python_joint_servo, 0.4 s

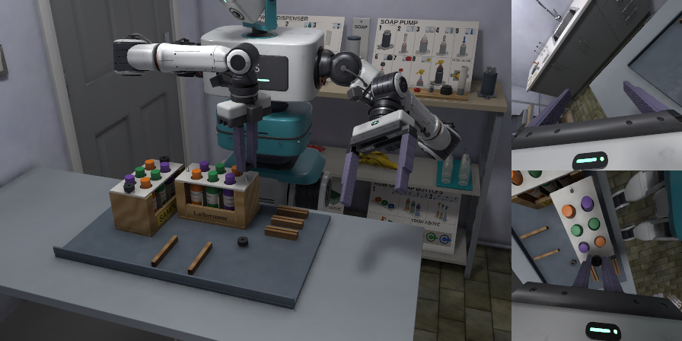R joints 105 3 -88 92 -75 93 -152, 375 59 1005, 0 0 -100, -87 49 0, 24. L joints 18 57 8 129 -132 83 -12, 526 374 1054, 82 0 -57, -37 -76 -53, 128. Torso joints 341. Base. Camera 1412 439 1541, -85 -29 -45, -31 95 -2
right.servo_j([1.830, 0.058, -1.533, 1.601, -1.313, 1.618, -2.650])
right.gripper.move(0.024)
left.servo_j([0.314, 0.989, 0.132, 2.253, -2.299, 1.452, -0.206])
left.gripper.move(0.128)
torso.move(0.341)
base.move(0.000, 0.000, 0.000)

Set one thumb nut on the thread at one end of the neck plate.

right.servo_j([1.799, 0.060, -1.557, 1.619, -1.344, 1.589, -2.640])
right.gripper.move(0.000)
